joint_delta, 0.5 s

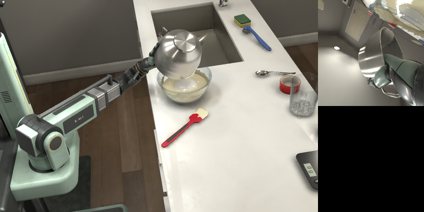R joints -44 84 43 64 -139 -71 -58, 552 303 273, 18 -9 98, 97 -16 -19, 1, tips 15 43 123, 20 58 125, 4 60 124, -12 59 119. Torso joints 543. Camera 452 -1147 1150, 4 77 -64, 99 -12 -9

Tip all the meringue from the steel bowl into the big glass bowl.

R503499501500490496506499t500527485i501483493m500493497r500497499
